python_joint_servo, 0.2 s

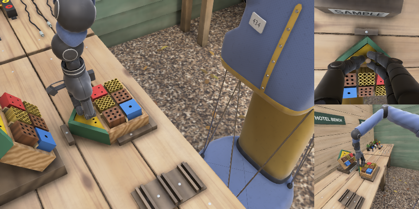R joints 125 29 -129 111 -65 22 -101, 710 -184 84, -5 -8 -100, -6 -99 9, 3, tips 0 -15 176, 15 10 177, -15 11 177. Torso joints 599. Camera 899 483 797, -39 -57 -72, -83 56 1
arm.servo_j([2.180, 0.499, -2.260, 1.942, -1.142, 0.385, -1.756])
arm.gripper.move(0.003)
arm.move_thumb(0.000, -0.015, 0.176)
arm.move_index(0.015, 0.010, 0.177)
arm.move_middle(-0.015, 0.011, 0.177)
torso.move(0.599)

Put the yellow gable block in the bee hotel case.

arm.servo_j([2.180, 0.498, -2.260, 1.941, -1.142, 0.385, -1.756])
arm.gripper.move(0.019)
arm.move_thumb(0.000, -0.022, 0.177)
arm.move_index(0.015, 0.021, 0.178)
arm.move_middle(-0.015, 0.020, 0.178)
